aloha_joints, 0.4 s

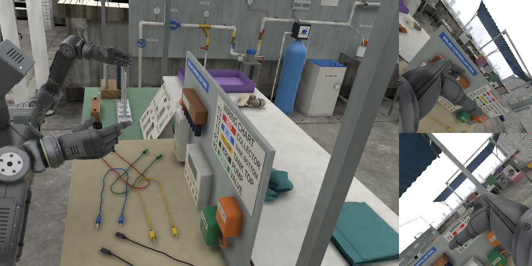R joints 19 70 48 142 -106 64 -60, 353 -279 548, 61 79 8, 77 -61 18, 61, tips 13 -10 103, 13 88 104, 5 38 70, -9 35 70, -18 36 74. L joints 16 76 43 125 96 -64 112, 396 305 531, 48 -88 0, -87 -47 16, 81, tips 13 10 103, 18 -89 104, 3 -89 105, -11 -90 102, -24 -88 86. Torso joints 673. Base. Camera 349 -952 879, 26 85 -46, 96 -25 10
[0.284, 1.335, 0.758, 2.189, 1.668, -1.114, 1.960, 1.00, 0.013, 0.010, 0.103, 0.018, -0.089, 0.104, 0.003, -0.089, 0.105, -0.011, -0.090, 0.102, -0.024, -0.088, 0.086, 0.332, 1.215, 0.845, 2.480, -1.846, 1.114, -1.051, 0.76, 0.013, -0.010, 0.103, 0.013, 0.088, 0.104, 0.005, 0.038, 0.070, -0.009, 0.035, 0.070, -0.018, 0.036, 0.074, 0.673, 0.000, 0.000, 0.000]

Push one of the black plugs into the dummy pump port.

[0.284, 1.335, 0.758, 2.189, 1.668, -1.114, 1.960, 1.00, 0.013, 0.010, 0.103, 0.018, -0.089, 0.104, 0.003, -0.089, 0.105, -0.011, -0.090, 0.102, -0.024, -0.088, 0.086, 0.328, 1.205, 0.846, 2.479, -1.835, 1.111, -1.073, 0.71, 0.013, -0.008, 0.104, 0.013, 0.085, 0.105, 0.006, 0.036, 0.062, -0.008, 0.034, 0.056, -0.018, 0.033, 0.050, 0.673, 0.000, 0.000, 0.000]
